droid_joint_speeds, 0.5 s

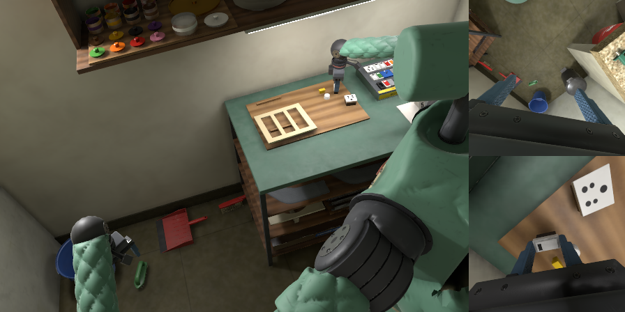R joints 30 70 -49 75 77 -69 -31, 670 -771 866, 0 0 -100, -52 85 0, 45. L joints 28 68 -30 113 72 -97 32, 649 499 1094, 0 0 -100, 0 100 0, 110. Torso joints 886. Base. Camera 16 539 2076, 49 -43 -76, -76 -64 -12

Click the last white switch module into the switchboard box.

[-0.04, 0.23, 0.06, 0.20, 0.13, -0.05, -0.09, 0.68, 0.00, 0.00, 0.00, 0.00, 0.00, 0.00, 0.00, 0.00, 0.000, 0.000, 0.000, -0.002]
